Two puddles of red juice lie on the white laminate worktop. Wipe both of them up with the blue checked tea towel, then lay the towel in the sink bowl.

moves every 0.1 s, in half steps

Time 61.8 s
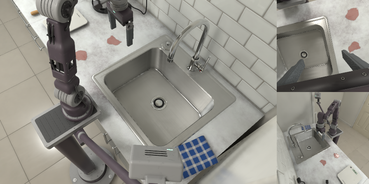C560 R484671416500600500441500581110e447594367

hold
R503502489500502500500
R506506475500506500500
R511510453500514500500
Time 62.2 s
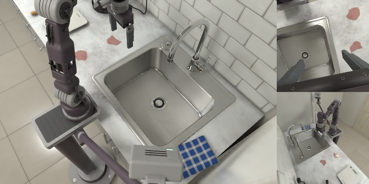C560 R485672413500600500443500582110e447593366

R516514431500520500500
R521518412500528500500
R524520405500534500500
R525520404498538501500
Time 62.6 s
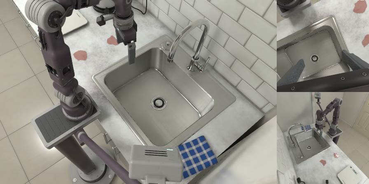C560 R489676395500600501462499592110e444592358

R525518411497538499500
R526518416497540499500
R526518420497540499500
R526516425497538499500
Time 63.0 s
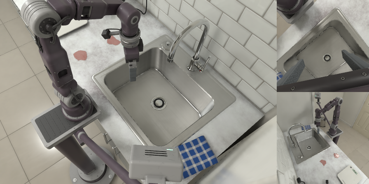C560 R495680378499600501489499599110e442591353

R528516428499538498500
R531516429499540498500
R533516432497540499500
R535516436497538499500
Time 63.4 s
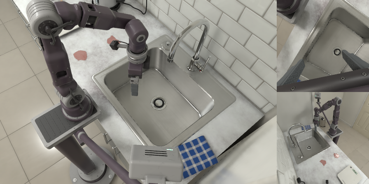C560 R501683364500600500516500599110e444591353

R538514439497538499500
R539514438497538499500
R542516439499538498500
R543516440500538500500
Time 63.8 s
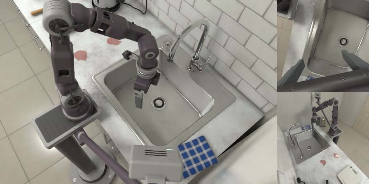C560 R509686352500600501542499591110e452593356

R546516441499538498500
R549516442497538499500
R551516442497538499470
R555518440497538499500
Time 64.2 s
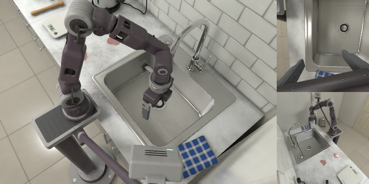C560 R519689340499600500565500576109e464596358

R557518441499538498500
R561518439499538498500
R568520439499538498500
R576522436499538498500
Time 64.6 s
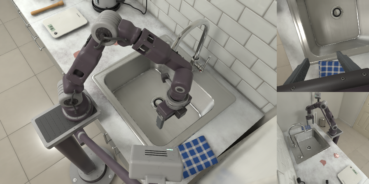C560 R532693327499600500583500555080e480603357

R582524435499536498500
R584532434499530498500
R580546436499520498500
R572564441499510498500
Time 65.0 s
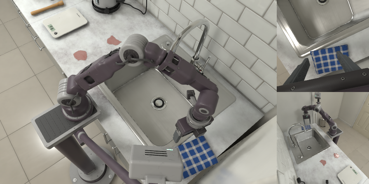C560 R549701314499600500592501538080e498616350

R559580447
R545586458
R534584467
R522572479
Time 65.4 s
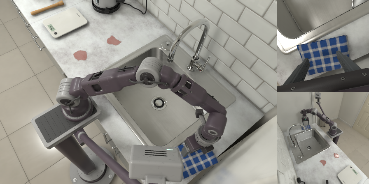C560 R557718306499600500593501538080e509632341

R513552487
R506530494
R503512498
hold
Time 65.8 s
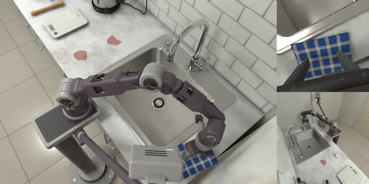C560 R558724304500600500593500538080e512636340

hold
hold
R500502500
R500508500
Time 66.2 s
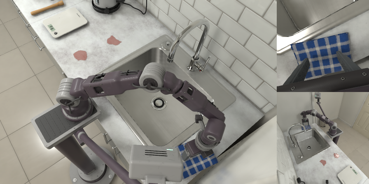C560 R558724304500600500593500538080e512636340

R499512498
R499512498
R499512498
R500512500
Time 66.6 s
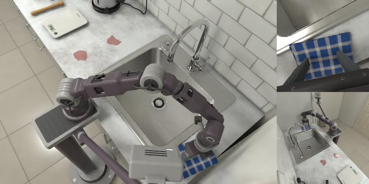C560 R558727304500600500592500538080e512637340

R500512500
R500512500
R500512500
R500512500
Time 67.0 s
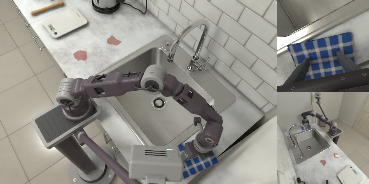C560 R558729304500600500592500538080e513638339

R500512500
R500512500
R500500500
hold
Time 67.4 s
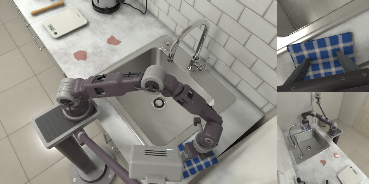C560 R558729304500600500592500538080e513639339

hold
hold
hold
hold
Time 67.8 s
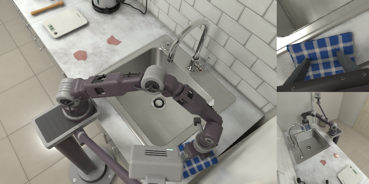C560 R558729304500600500592500538080e513639339

R500502500
R500504500500500500490
R499506498500500500490
R499506498500500500490
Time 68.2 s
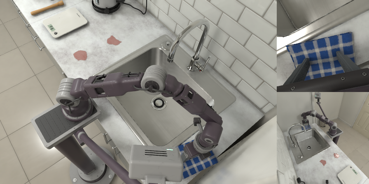C560 R558730304500600500592500538070e513639339

R500506500
R498506501500500500490
R498506501500500500490
R500506500500500500490
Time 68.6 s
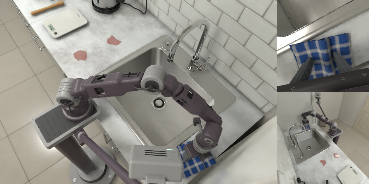C560 R558730304500600500592500538052e513639339

R500506500501500502490
R500506500501500502490
R500506500500500500490
R498506501500500500490
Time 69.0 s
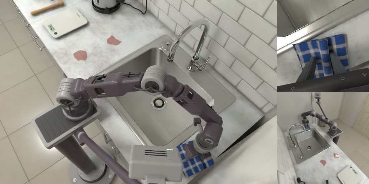C560 R558730304500600500592500538033e513639339

R498506501500500500490
R500506500500500500490
R500506500500500500490
R500508500500500500490
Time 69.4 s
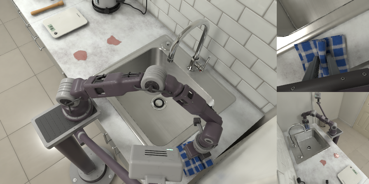C560 R558730304500600500592500538016e513639339

R498506501500500500490
R500506500500500500492
R500508500500500500492
R500508500500500500494
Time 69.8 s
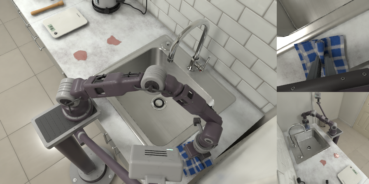C560 R558730304500600500592500538011e513639339

R500508500500500500494
R498498501500500500494
R498484501
R498460504500500500495
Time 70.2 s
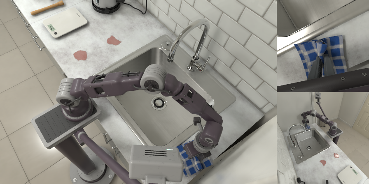C560 R558727304500600500592500538008e513638339

R498434504
R489414509
R478400518500498500500
R460408534501494502500
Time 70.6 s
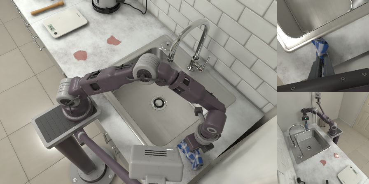C560 R555709307501600500592499539008e507628342

R440426551501492502500
R425456565501488502500
R416480573501486502500
R414494577501486502500
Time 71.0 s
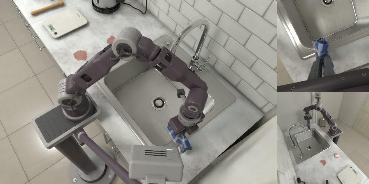C560 R539701320501600500588499547008e493612352

R413500580501486502500
R414500582499484503500
R417500587499482503500
R422500591501482502500
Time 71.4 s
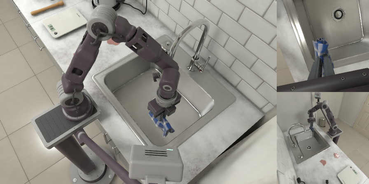C560 R522701337501600499583500556007e477602360

R426500593501482502500
R430500595502482503500
R435500599502480503500
R436500601501480502500
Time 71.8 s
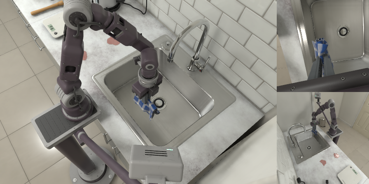C560 R508701356500600499574500567007e462596364

R437500603503480501500
R436500601503480501500
R435500599503480501500
R434500598501480502500
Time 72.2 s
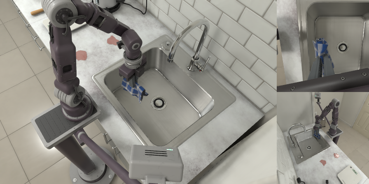C560 R495701376501600499565500576007e451593364

R430500600501480502500
R426500597501480502500
R426500593504480502500
R421500589504480502500
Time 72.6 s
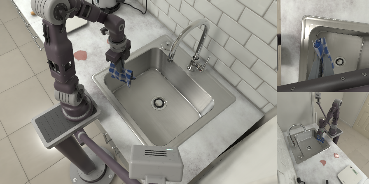C560 R480701395500600499553500585006e445593365

R412500583504482502500
R405500575503482501500
R400498567501482502500
R397500557502484503500
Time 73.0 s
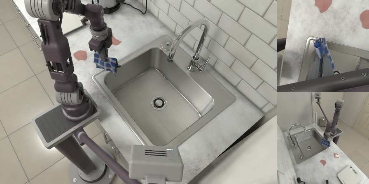C560 R461700410501600499542500591006e441593367

R392500550502486503500
R386500545502486503500e486502511
R386500540501486502500e492504514
R388508536501490502500e495506526
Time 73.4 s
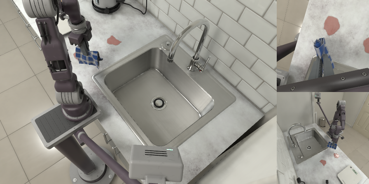C560 R439701418501600500534500594006e437594370

R391522537502492503500e492512545
R407548536502494503500e493522565
R431576533e491532583
R458588526e494538586
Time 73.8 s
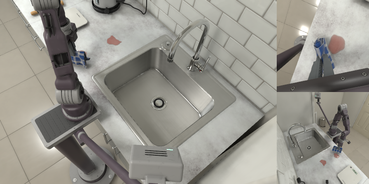C560 R422712425501600500531500595006e435598383

R480586517
R495570510
R498550508
R500530504
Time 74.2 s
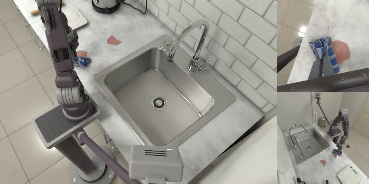C560 R421725427500600500531500595006e432604395

hold
R501504502
hold
hold
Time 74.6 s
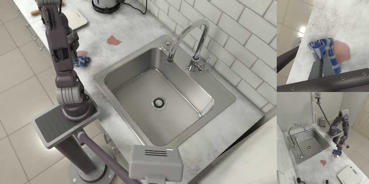C560 R421725427500600501531499595006e432605396

R497502507
R494502518
R496502531
R501504544
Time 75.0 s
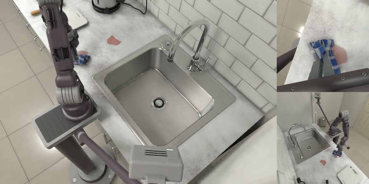C560 R421726432500600500531500595006e432606398

R509502553
R515502554
R519502554
R521504553
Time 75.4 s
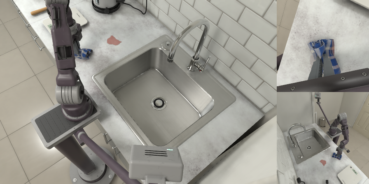C560 R424726443500600500531500595006e435610403

R522502547
R523502537
R522504520
R517504501
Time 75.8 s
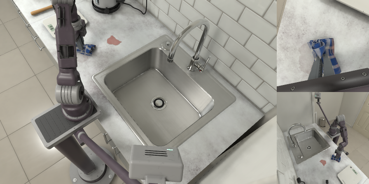C560 R428726449500600500531500595006e439614407

R509502480
R500502462500500500500
R493502450
R488502446
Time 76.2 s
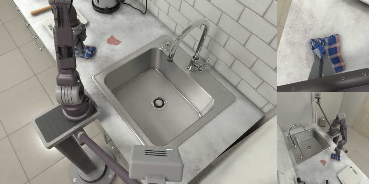C560 R428726441500600501531499595006e438611404

R485502446
R481504446
R478506450
R475504456
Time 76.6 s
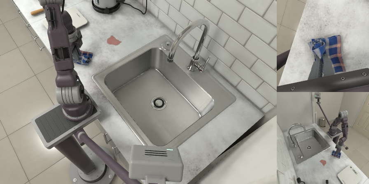C560 R424727430500600501531499595006e433607399

R478504469
R480502487
R487504510
R493504530
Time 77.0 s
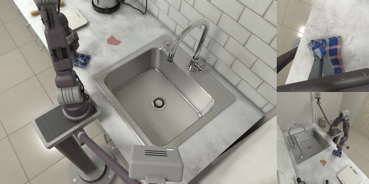C560 R421727429500600500531500595006e430606397

R502504546
R508502554
R515502554
R517504553
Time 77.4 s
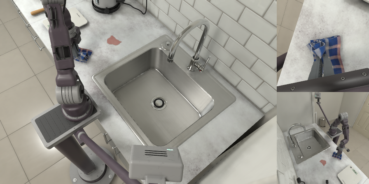C560 R422727439500600500531500595006e433610402

R522504550
R532504548
R544504544
R555504536
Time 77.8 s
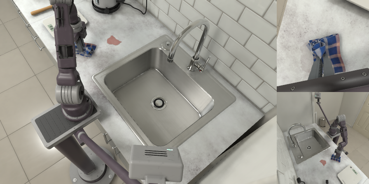C560 R429727447499600500531500595006e438613407

R566502527
R571504520
R574504513
R573504511
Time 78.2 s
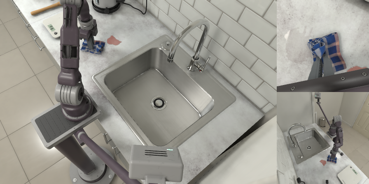C560 R442727451499600500531500595006e446615408

R575504510
R575504510
R575504510
R572504510
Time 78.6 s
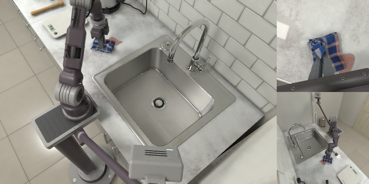C560 R456727453499600500531500595006e454617408

R564504508
R552504508
R534504505
hold
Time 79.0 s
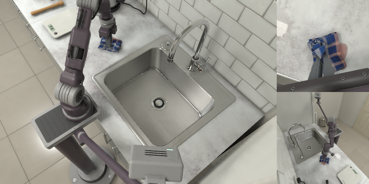C560 R465728454499600500531500595006e460618408

hold
hold
R505504504
R501504513
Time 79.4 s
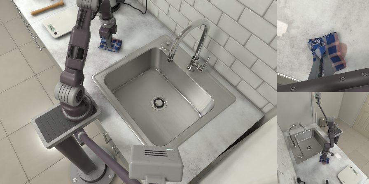C560 R465728454499600500531500595006e460619408

R502504527
R505504542
R509504553
R515504559
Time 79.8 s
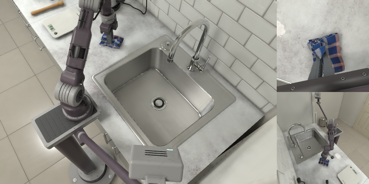C560 R466727463499600500531501595006e460623412

R518504559
R523504556
R525504552
R527504540
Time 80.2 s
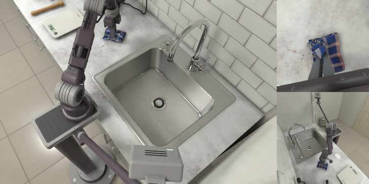C560 R470727473499600499531501595006e462631417

R525504525
R520504502
R513504483
R506504461
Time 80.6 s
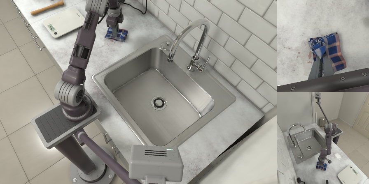C560 R473727472499600501531500595006e464633418

R498504447
R490504443
R486504443
R480504444
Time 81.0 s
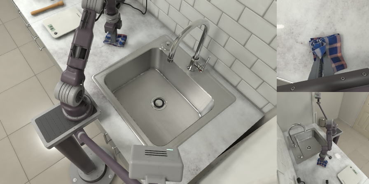C560 R470727462500600501531499595006e463624412

R476504446
R476506458
R478504476
R483504499
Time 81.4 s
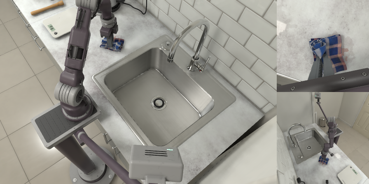C560 R466728455500600501531499595006e459619408

R491504520
R498504539
R507504552
R513504558
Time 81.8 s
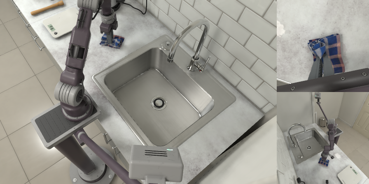C560 R466728463500600500531500595006e459623412

R519504557
R523504556
R527504551
R527504540
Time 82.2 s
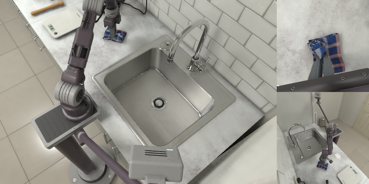C560 R470728473499600499531501595006e461631418

R525504525
R520504502
R512504481
R505504462
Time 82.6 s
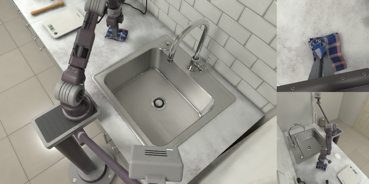C560 R473728472499600501531500595006e463632418

R496504448
R490504443
R486504440
R481504443
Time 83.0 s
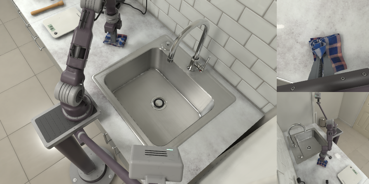C560 R470728461500600501531499595006e461624412

R477504448
R477504460
R479504473
R486504485
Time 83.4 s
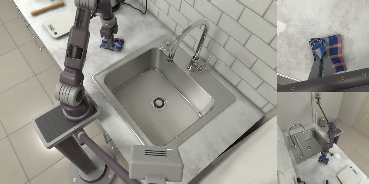C560 R466728455500600501531499595006e458619409

hold
hold
R500498500500500500500
R501488497498500501500
